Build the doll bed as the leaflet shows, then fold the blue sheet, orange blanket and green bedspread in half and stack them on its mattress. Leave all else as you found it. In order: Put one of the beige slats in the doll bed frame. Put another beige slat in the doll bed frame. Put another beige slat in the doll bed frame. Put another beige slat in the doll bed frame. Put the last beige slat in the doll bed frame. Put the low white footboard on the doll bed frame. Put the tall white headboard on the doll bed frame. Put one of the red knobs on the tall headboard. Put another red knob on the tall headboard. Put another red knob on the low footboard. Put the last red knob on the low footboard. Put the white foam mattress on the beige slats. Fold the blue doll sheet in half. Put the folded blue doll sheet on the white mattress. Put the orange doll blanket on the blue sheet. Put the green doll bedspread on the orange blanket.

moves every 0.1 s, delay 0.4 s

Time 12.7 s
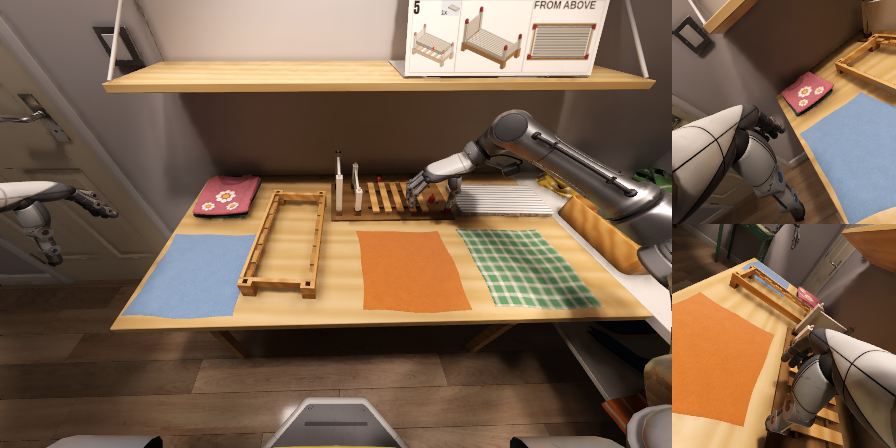C545 R566604372500600500401500515077t511504634i525598636m506596635r489599631e632568297 L375583326500600500499500400104t509510633i525388635m506387635r489387631e345577230 E500545

R505507513500496500500t501508500i500494500m500489500r500494500
R505507512500496500500t501508500i500490500m500489500r500491500
R505506511500496500500t500503500i500489500m500495500r500489500
R504505509500497500500t500502500i500495500m500495500r500495500
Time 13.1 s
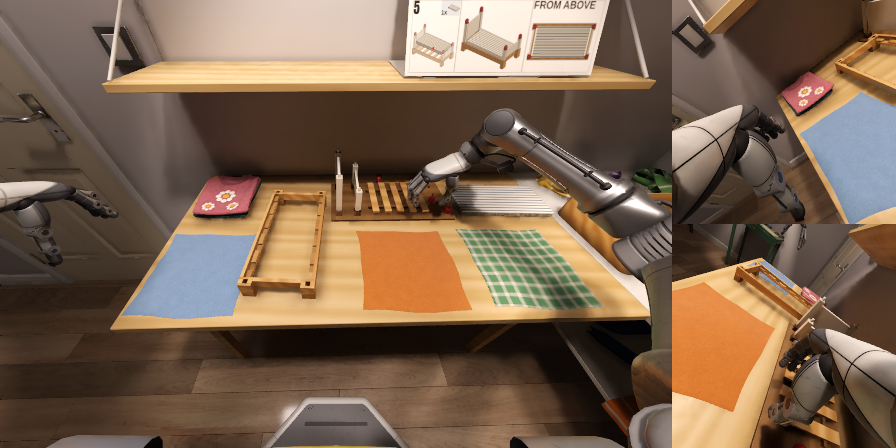C545 R568607379500600500400500508055t513517634i525587636m506588635r489588631e627570302 L375583326500600500499500400104t509510633i525388635m506387635r489387631e345577230 E500545

R503503506501498500500t500502500i500495500m500496500r500495500
Rt500503500
Rt500502500i500498500m500499500
R501499499500500499500t501511498i500493498m500497499
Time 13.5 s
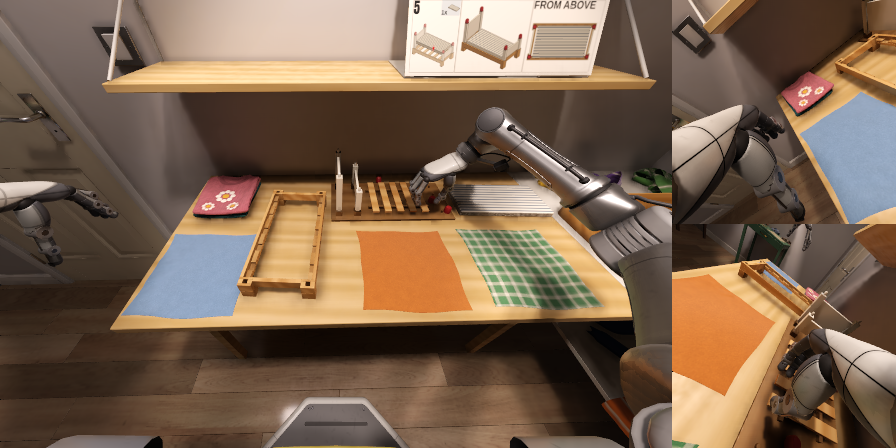C545 R570611384499600499400499501037t514524634i525576636m506577635r489577631e623571307 L375583326500600500499500400104t509510633i525388635m506387635r489387631e345577230 E500545

Rt500501500i500499500m500499500
R500499500t500501500i500499500r500499500
R500500503i500503501
R501500507
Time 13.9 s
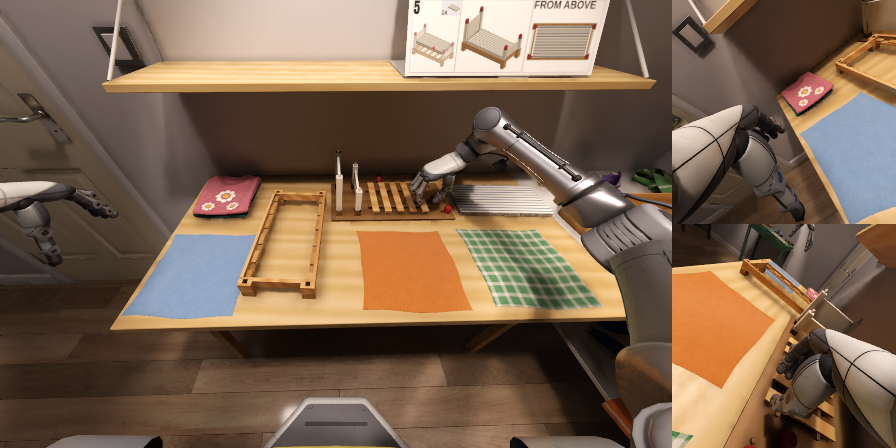C545 R571611386500600500400500500031t515526634i525573636m506574635r489574631e622571307 L375583326500600500499500400104t509510633i525388635m506387635r489387631e345577230 E500545

R502501511
R502501515i500499500m500499500r500499500
R502502518i500499500
R502502519t500501500
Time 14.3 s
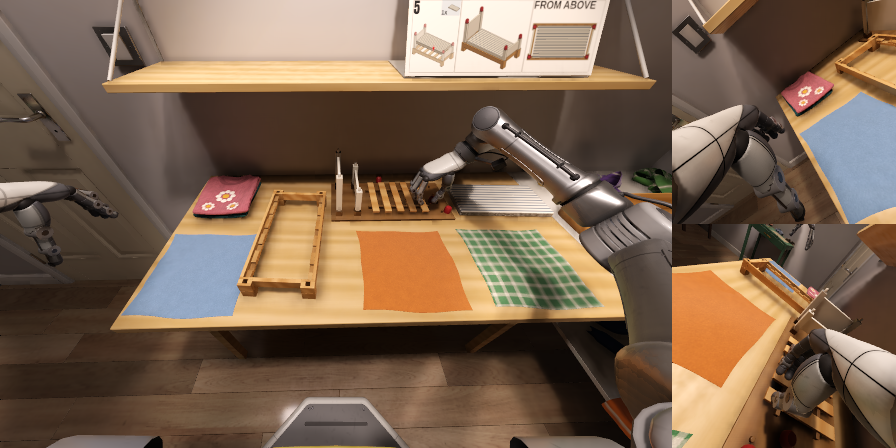C545 R571611387500600500400500500027t515529634i525572635m506573635r489573631e620571309 L375583326500600500499500400104t509510633i525388635m506387635r489387631e345577230 E500545

R502502519t500503500i500498500m500499500
R502502517t500501500i501500500
R502503515i500501500
R502504512i500501500
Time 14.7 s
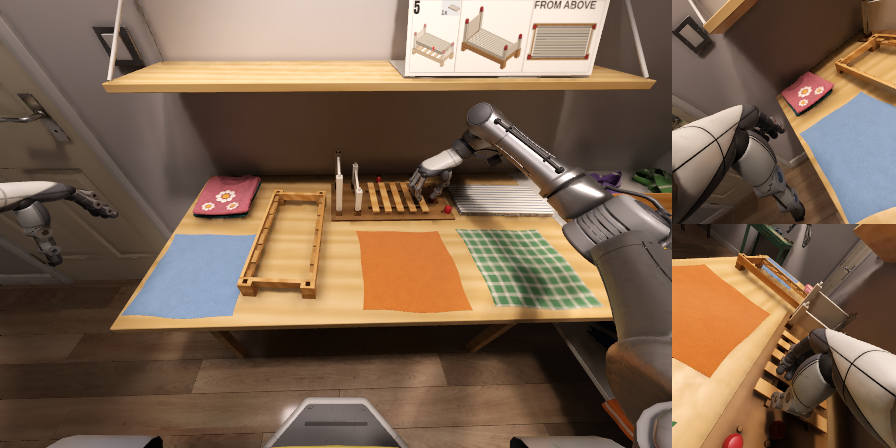C545 R572613394500600500400500500027t515529634i525571635m506572635r489572631e613570315 L375583326500600500499500400104t509510633i525388635m506387635r489387631e345577230 E500545

R501505508
R500504505
R500503503
R501502501
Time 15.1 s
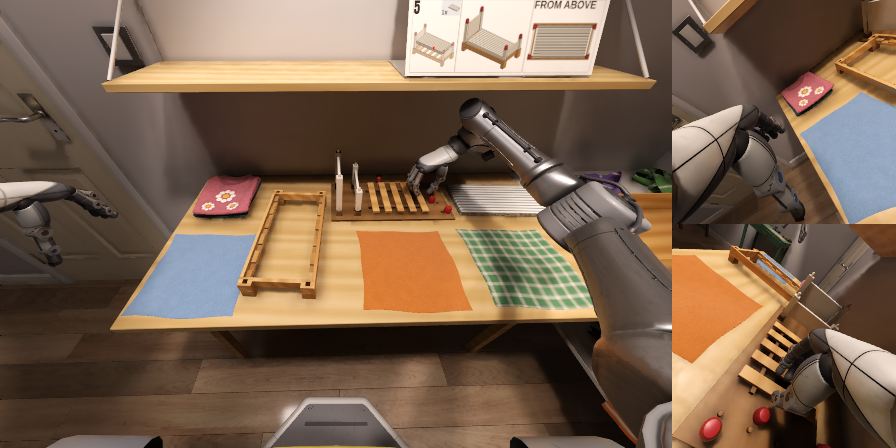C545 R572614402500600499400500500025t515530634i525571635m506571635r489572631e605568320 L375583326500600500499500400104t509510633i525388635m506387635r489387631e345577230 E500545

R501501500
hold
hold
hold
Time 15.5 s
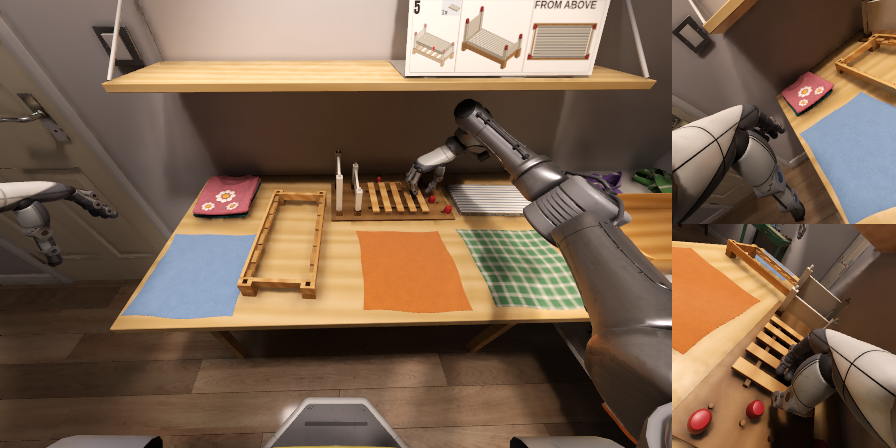C545 R572616405500600500400500500025t515530634i525572635m506571635r489572631e602568322 L375583326500600500499500400104t509510633i525388635m506387635r489387631e345577230 E500545

R501500499
R501502499
R500503498
R500504498
R501504499
